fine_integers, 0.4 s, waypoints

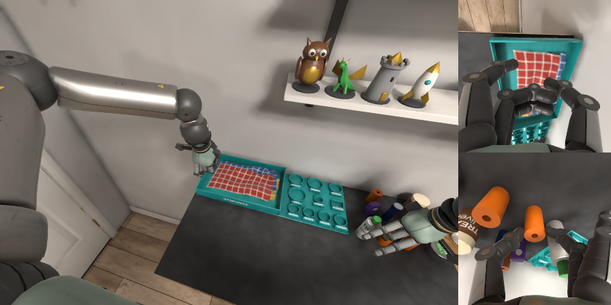R 538 -366 59, 19 16 -97, -65 76 0, 26, tips 0 -23 145, 23 94 136, 0 21 147, -23 92 138. L 578 241 116, 31 0 -95, 95 -1 31, 0, tips 0 22 137, 23 -32 146, 0 20 110, -23 20 110. Base. Camera 134 25 652, 69 22 -69, 31 -95 0
53761,-36552,5895,-10006,27307,1259,2645,0,-2305,14471,2303,9404,13640,0,2110,14660,-2303,9184,13804,57820,24057,11604,20564,20437,3252,0,0,2246,13674,2303,-3246,14648,0,1992,11004,-2303,2000,10992,0,0,0

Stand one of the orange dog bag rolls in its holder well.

53734,-36534,6174,-10007,27306,1258,1145,0,-1340,14182,2303,8902,13995,0,736,14181,-2303,8817,14020,57807,24055,11613,20558,20434,3239,0,0,2342,13735,2303,-3310,14649,0,1964,11005,-2303,1981,11080,9,5,-1
